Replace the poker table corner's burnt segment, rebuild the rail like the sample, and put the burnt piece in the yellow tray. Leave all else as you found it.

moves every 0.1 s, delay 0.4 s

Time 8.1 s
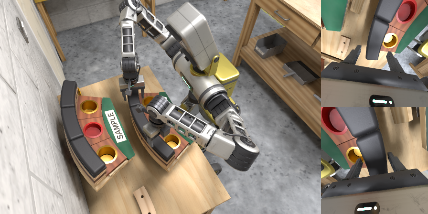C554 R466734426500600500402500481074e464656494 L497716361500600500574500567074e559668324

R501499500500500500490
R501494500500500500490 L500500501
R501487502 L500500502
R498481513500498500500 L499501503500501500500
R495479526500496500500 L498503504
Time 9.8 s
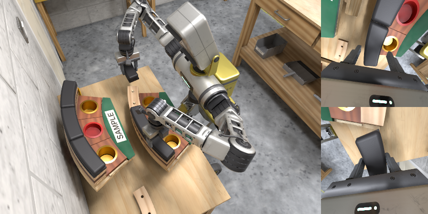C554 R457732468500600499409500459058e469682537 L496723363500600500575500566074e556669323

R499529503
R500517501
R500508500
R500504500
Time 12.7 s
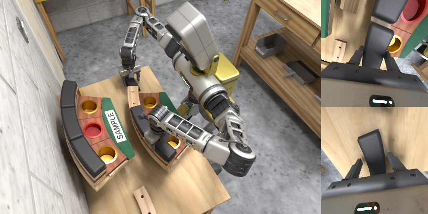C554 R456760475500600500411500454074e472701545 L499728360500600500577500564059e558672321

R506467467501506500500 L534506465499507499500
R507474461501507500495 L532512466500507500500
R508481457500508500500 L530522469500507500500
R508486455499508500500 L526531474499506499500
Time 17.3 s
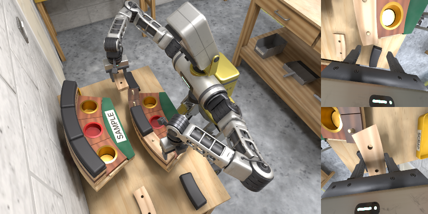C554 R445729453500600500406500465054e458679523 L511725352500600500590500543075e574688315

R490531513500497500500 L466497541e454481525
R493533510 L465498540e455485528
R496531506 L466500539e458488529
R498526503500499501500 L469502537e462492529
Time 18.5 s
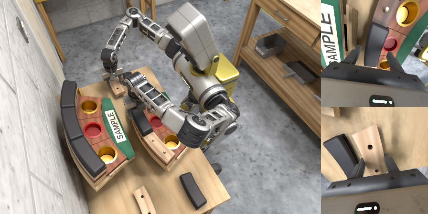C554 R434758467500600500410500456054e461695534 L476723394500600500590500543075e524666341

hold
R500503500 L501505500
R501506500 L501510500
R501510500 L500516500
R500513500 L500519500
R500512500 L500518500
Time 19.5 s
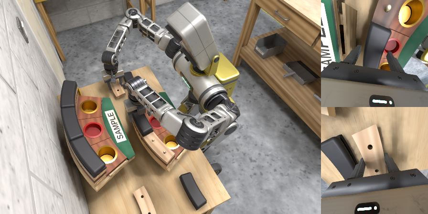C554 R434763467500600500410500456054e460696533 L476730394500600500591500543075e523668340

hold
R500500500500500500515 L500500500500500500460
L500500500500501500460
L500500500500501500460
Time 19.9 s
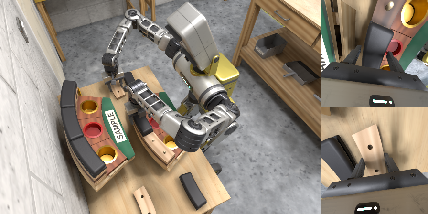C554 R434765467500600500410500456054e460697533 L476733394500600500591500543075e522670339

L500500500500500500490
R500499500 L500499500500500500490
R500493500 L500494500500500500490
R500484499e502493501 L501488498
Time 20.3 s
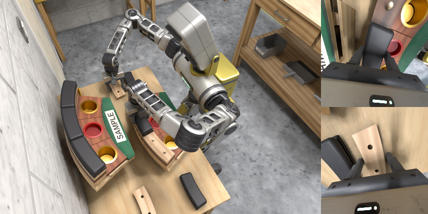C554 R434765467500600500410500456069e460697533 L476733394500600500591500542058e522670339

R502471497e502488499 L510484488
R504461494 L520483476
R508455486 L528486466e537499475
R511456479 L532491462e542503473
R516461471 L534495460
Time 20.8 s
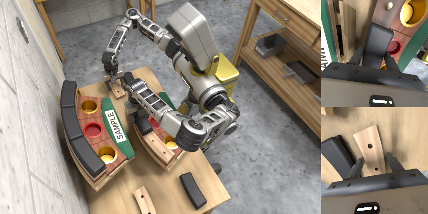C554 R434762467500600500410500456069e460696533 L476731394500600500591500542058e523669339

R519468465 L535496460
R522475460 L535497460
R523480457e491475463 L534498460
R524485456e493476460 L534499459
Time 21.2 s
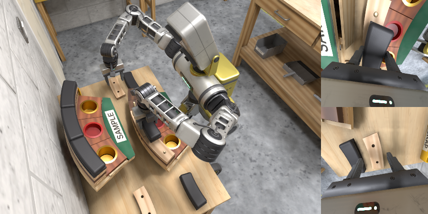C554 R437743461500600500410500456069e459688530 L487725381499600500591500542058e538669329

R525489455e494479458 L534499459
R526493454e495483456 L534500460
R525495454e497486454 L534502460
R525497454e500488453 L533508460
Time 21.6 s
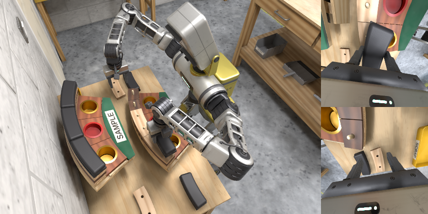C554 R447732444500600500410500456069e455678516 L502724364499600501591500542058e559677319

R526498454e503490453 L531516461
R526500454e506493452 L527527467
R525502455e508495453 L522536473
R523504457 L515541482
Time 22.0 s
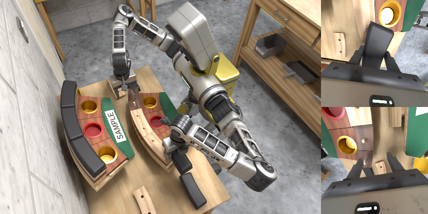C554 R458728425500600500410500456069e453670496 L517724346499600501591500542058e579690315

R521507462 L509540489
R514509474 L504531495
R507508486 L501519499
R502506495 L500509501
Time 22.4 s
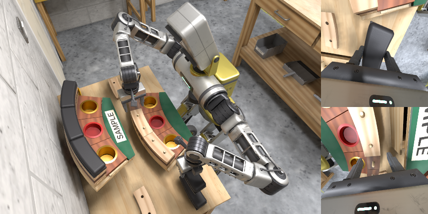C554 R469728405500600501410500456069e456666475 L529735332500600501591500542058e595706318

R501504499 L500504500500499500500
hold
hold
hold
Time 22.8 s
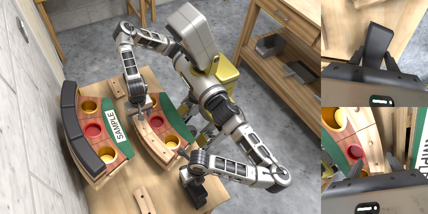C554 R476731393500600500410500456069e459668462 L531749329500600500591500542058e601712321

R499503501 L500502500
R500506501 L500506500
R500510501 L500511500
R500512500 L500513499
R500511500 L500511500
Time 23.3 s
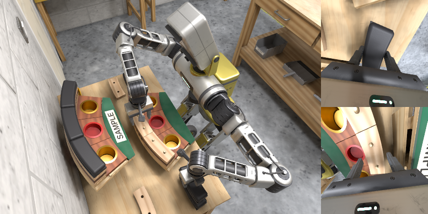C554 R476732392500600500410500456069e459668462 L531750329500600500590500543058e601713321

R500508500 L500508500
R500504500
hold
L500500500
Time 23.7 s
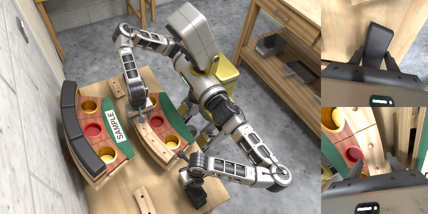C554 R476736393500600500410500456069e458669462 L531754329500600500590500543058e602713322

R500500500500500500460 L500500500500500500516
R500500500500500500460
R500500500500500500460
R500500500500500500490
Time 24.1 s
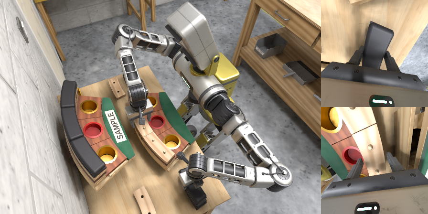C554 R476738393500600500410500456069e457670461 L531756329500600500590500543058e602713322

R500498500500500500490 L500498500
R500494500500500500490 L500495500
R500486500 L500488500
R500479500 L500481500
R495477508 L499475501
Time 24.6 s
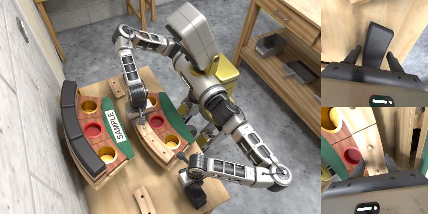C554 R476738393500600500410500456054e457670461 L531756329500600500590500543074e602713322

R487481523e497491527 L497472503500499500500
R480487536e493494540 L494471506
R476493543e491499546 L491473509500498500500
R475497545e491503547 L486476512500496500500
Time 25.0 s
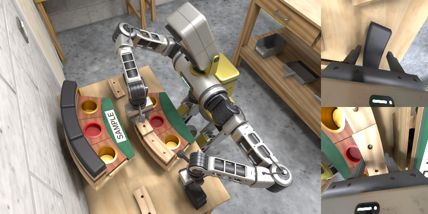C554 R476733393500600500410500456054e458668462 L531751329500600500590500543074e601712321

R475498545e494506547 L483480516500496499500
R475499545e497508546 L481484518500496499495
R476499545 L479488519500495500500e476476495
R476499544 L478491521500494501500e477475497
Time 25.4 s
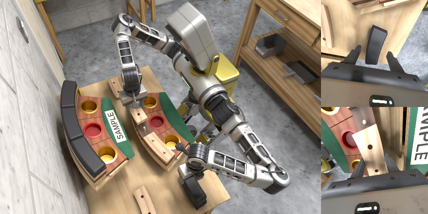C554 R468727406500600499410500456054e456666477 L529739331500600500590500544074e596708319

R475501544 L478493521500494500500e475476498
R475504544 L478496521500495500500e472478500
R475507544 L477498521500495500500e473479501
R476511543 L477499521501495500500
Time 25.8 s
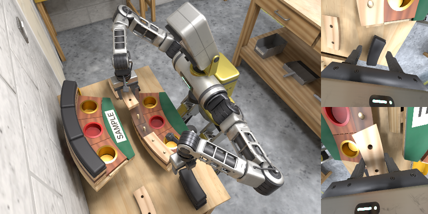C554 R457726426500600500410500456054e454670498 L521732339500600500586500550069e586698315

R477516541 L477499522501495500500
R479523538 L478500521500495501500
R482530534 L480501519500495501500
R486535526 L482502516500495500500
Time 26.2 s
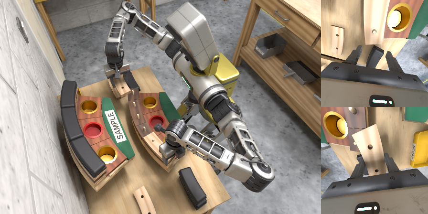C554 R446728445500600500410500456054e456677517 L511730348500600499582500558069e574688315

R490538517 L486503513500497500500
R495534509e502510506 L490504510500498500500
R498523504 L494503505
R499512501 L497503502
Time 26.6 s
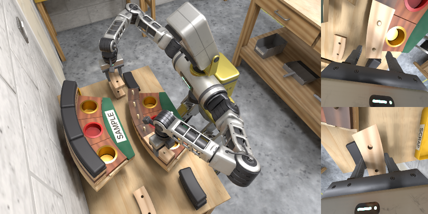C554 R437738462500600500410500456054e460688530 L501730357500600500577500564069e561681317

R500506500 L500503501
L501502500
R500500500
hold
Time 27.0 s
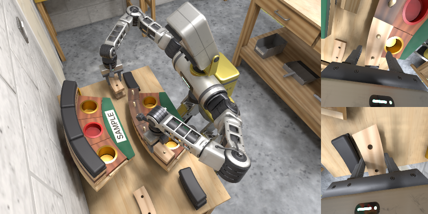C554 R434752467500600500410500456054e461693534 L497731361501600500575500567069e555678319

hold
R500503500 L500503500
R500506500 L501507500
R500510500 L501511500
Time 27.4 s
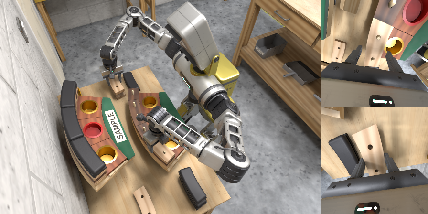C554 R434754467500600500410500456054e461694534 L497732361500600500575500567069e554679319

R501513500 L501512500e501501499
R501512500 L500511500
R500508500 L500508500500499501500
R500504500
L500501500500500500500
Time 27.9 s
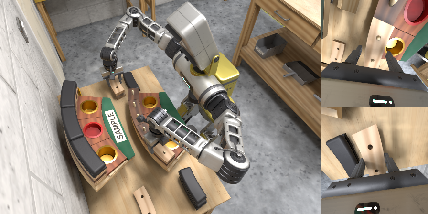C554 R434756467500600500410500456054e461694534 L497734361500600500575500566069e554680318

hold
R500500500500500500515 L500500500500500500460
L500500500500500500460
L500500500500500500460
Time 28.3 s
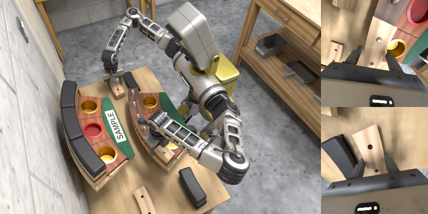C554 R434760467500600500410500456054e460695533 L497738361500600500574500567069e555680318

L500500500500500500490
R500496500 L500498500500500500490
R500489500 L500494500500500500490
R501478498 L500486500
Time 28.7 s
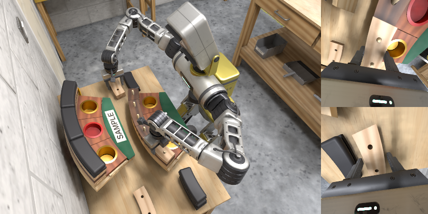C554 R434760467500600500410500456069e460695533 L497738362500600500574500567054e554680318

R503465495 L500479500
R508457488500501500500 L503476490500502500500
R513457478e495477485 L509479473500505500500
R518462469500502500500e492473477 L514486459500506500500
R522469463500503500500e490474470 L516493452500508500500
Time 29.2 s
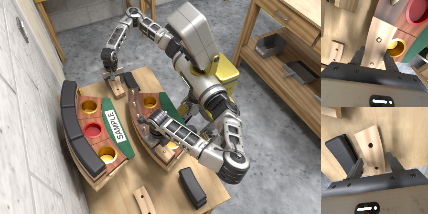C554 R434755467500600500410500456069e461694534 L497735362500600500574500567054e555680318

R525477459500503499500e490475466 L517499449500509500500
R526483456500503499500e490476462 L517503448500509500500
R527488454500503500500e491478459 L517510450499508500500
R528492454500503500500e493480456 L515521454499508499500
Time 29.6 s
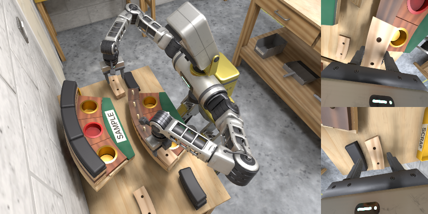C554 R440737458500600500409500458069e459685528 L500727351500600500578500562054e563682317

R528495454500504500500e496482455 L513532462499507499500
R528497454499504500500e499484454 L510542470500505500500
R526500455499503500500e501488454 L506546480500503500500
R525503458499502499500e503492456 L504546488
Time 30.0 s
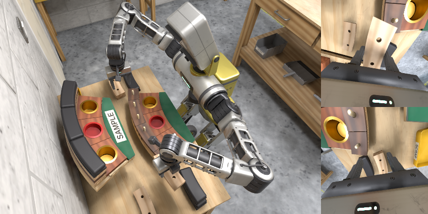C554 R451729439500600500407500462069e455675511 L508728330499600501586500552054e576691315

R519507468500502499500 L502539495499501500500
R511510482 L501526498
R505509492 L499514500
R501506498499500500500 L499506501
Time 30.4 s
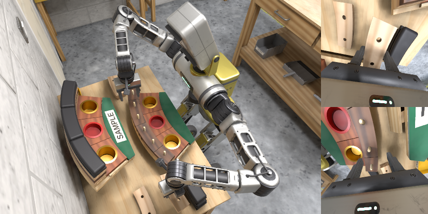C554 R463728419500600500406500467069e454668491 L512745316501600501589499545054e583700315

R500503500 L500502501
L500500500
hold
hold
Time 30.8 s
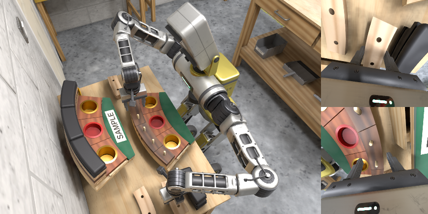C554 R469731410500600501405500469069e455667480 L513758314500600500590500544054e585703315

hold
R500505501 L501503500
R500511501500501500500 L501506500
R500518501 L501510500
R500522500 L500513500
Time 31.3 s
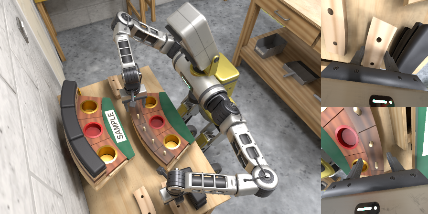C554 R469732410500600500405500469069e455667480 L513758315501600500590500544054e585703315

R500520500 L500512500
R500514500 L500508500
R500507500
L500501500
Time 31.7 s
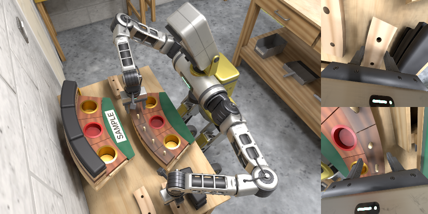C554 R469738410500600500405500470069e454669479 L513762315501600500590500544054e585703315

hold
R500500500500500500460 L500500500500500500515
R500500500500500500460
R500500500500500500460
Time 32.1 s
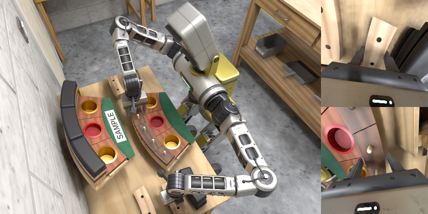C554 R469743410500600500405500470069e452672478 L513765315501600500590500544054e585704315

R500500500500500500490
R500499500500500500490 L500499500
R500492500500500500490 L500493500
R500483500 L500485500
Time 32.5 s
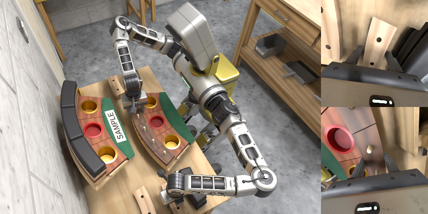C554 R469743410500600500405500470054e452672478 L513765314500600500590500544069e585704315

R500472500 L499473502
R498465502e508485507 L497462506500499500500
R491470515500499500500 L494457513
R482480529500498500500 L492457519500499500500e489484499
R476490539500497500500 L488461528500498500500e485480499
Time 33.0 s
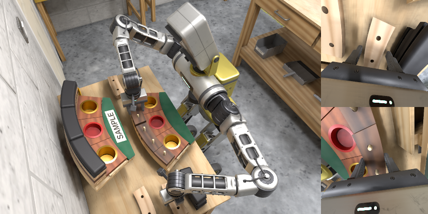C554 R469738410500600500405500470054e453671479 L513760315500600500590500544069e585704315

R474495543500497500500 L485467534500498500500e479477500
R474499544501497500500 L482474538500498500500
R474502544501496500500 L481479541501498500500
R474504543 L481484543501497500500
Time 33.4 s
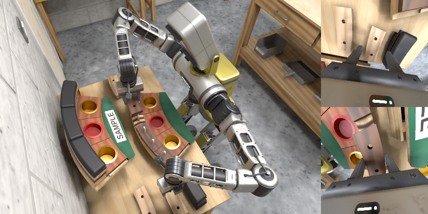C554 R464727418500600499405500468054e454667488 L510742321500600500589500546069e582699314

R474506543500497501500e508517540 L481488545500497500500
R474509543500496500500e510518537 L480492546500497500500
R475512542500497500500e510521534 L480494546501497500500e465476512
R475519540501498500500e509523530 L480497545501497500500e464478515
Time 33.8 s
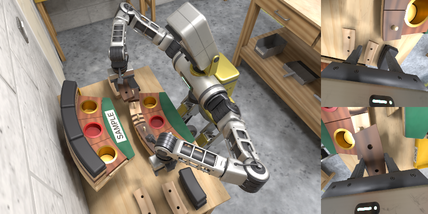C554 R452727437501600500407500463054e454673507 L502731338500600500587500549069e571689315

R478526536501497501500e509522526 L480498544e463481517
R483532527 L481502541500498500500e465485518
R489533518500499500500 L484506536500498500500
R494527509 L490510524
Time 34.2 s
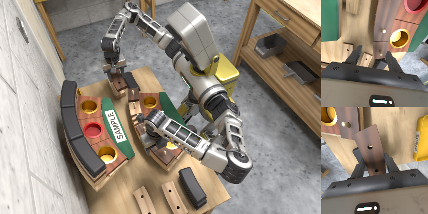C554 R441731456500600499409500459054e458682524 L494728358500600500585500553069e556679318

R498517503 L495510512501499501500
R500509500 L498507503
R501504500 L499504500
hold
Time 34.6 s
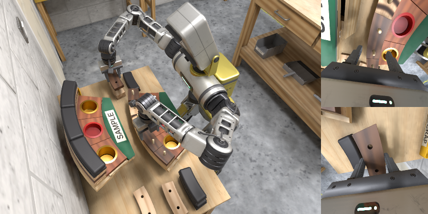C554 R434745467501600500410500456054e461691533 L486729375501600499583500555069e541672326

hold
hold
R499503500 L500505500
R499506500 L500511499
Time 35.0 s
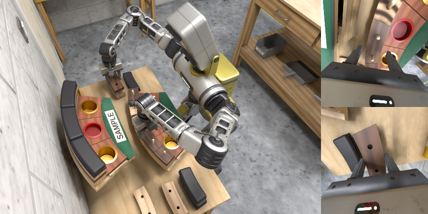C554 R434749467500600500410500456054e461693534 L485732376500600500583500556069e538673327

R499510501 L500518499
R500513501 L500522500
R500512500 L500520500
R500508500 L500514500
R500504500 L501507500
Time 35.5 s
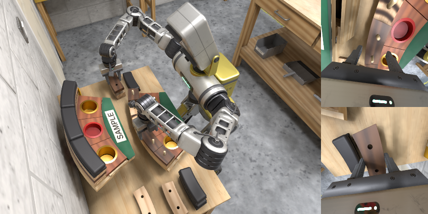C554 R434750467500600500410500456054e461693534 L485734376500600500583500556069e538674327

hold
hold
R500500500500500500515 L499500500500500500460
L499500500500500500460
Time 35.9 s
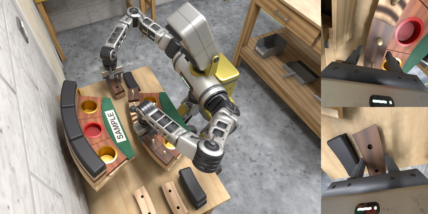C554 R434755467500600500410500456054e461695534 L485742376500600500583500556069e536677326

L500500500500500500460
L500500500500500500490
R500499500 L500498500500500500490
R500493499 L500492500500500500490
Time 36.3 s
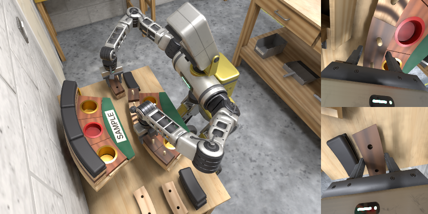C554 R434755467501600500410500456068e461695534 L485743376500600500583500556053e536677326

R501485499 L500484500
R502473496e501488497 L500473500e506487504
R505464491e499483493 L501465497e509485504
R511461482e495480487 L508470483500501500500e519493495
R517465472500501500500e492478480 L515481465500502500500e531505485
